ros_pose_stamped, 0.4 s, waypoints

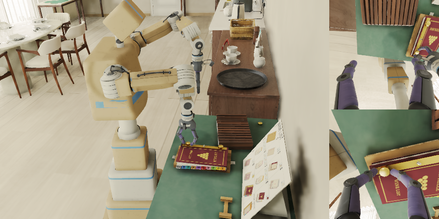R 330 -104 75, 0 0 -100, 90 -43 0, 29, tips 0 -23 146, 0 22 146. L 394 112 304, 0 0 -100, 0 -100 0, 126, tips 0 75 146, 0 -74 147. Base. Camera 318 -1424 1007, -6 87 -48, 100 4 -6
right_pose: {position: {x: 0.3297, y: -0.1044, z: 0.0749}, orientation: {x: 0.847, y: 0.532, z: -0.001, w: 0.001}}
right_gripper: {position: 0.0293}
right_thumb: {thumb_x: 0.0000, thumb_y: -0.0234, thumb_z: 0.1458}
right_index: {index_x: 0.0000, index_y: 0.0225, index_z: 0.1464}
left_pose: {position: {x: 0.3942, y: 0.1122, z: 0.3038}, orientation: {x: -1.000, y: 0.000, z: 0.001, w: 0.000}}
left_gripper: {position: 0.1261}
left_thumb: {thumb_x: 0.0000, thumb_y: 0.0746, thumb_z: 0.1460}
left_index: {index_x: 0.0000, index_y: -0.0741, index_z: 0.1465}
base: {forward: 0.0000, left: 0.0000, turn_left: 0.000}

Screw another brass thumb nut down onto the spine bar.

right_pose: {position: {x: 0.3300, y: -0.1040, z: 0.0741}, orientation: {x: 0.846, y: 0.533, z: -0.002, w: 0.000}}
right_gripper: {position: 0.0220}
right_thumb: {thumb_x: 0.0000, thumb_y: -0.0194, thumb_z: 0.1458}
right_index: {index_x: 0.0000, index_y: 0.0185, index_z: 0.1464}
base: {forward: 0.0000, left: -0.0001, turn_left: 0.000}
